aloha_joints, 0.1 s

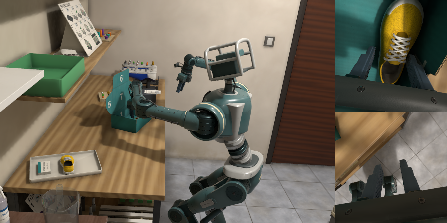R joints 115 61 -89 116 99 -97 55, 423 -258 976, 25 0 -97, 0 -100 0, 30. L joints 90 9 -86 62 91 -96 -29, 544 33 835, -7 -1 -100, -99 -15 7, 56. Torso joints 250. Base. Camera -425 1524 1630, 42 -82 -38, -87 -48 7
[1.566, 0.163, -1.497, 1.075, 1.595, -1.669, -0.504, 0.50, 1.999, 1.070, -1.550, 2.029, 1.721, -1.691, 0.964, 0.28, 0.250, 0.000, 0.000, 0.000]

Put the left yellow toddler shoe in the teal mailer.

[1.577, 0.164, -1.498, 1.078, 1.604, -1.674, -0.501, 0.51, 1.984, 1.080, -1.559, 2.046, 1.706, -1.673, 0.969, 0.28, 0.259, 0.000, 0.000, 0.000]
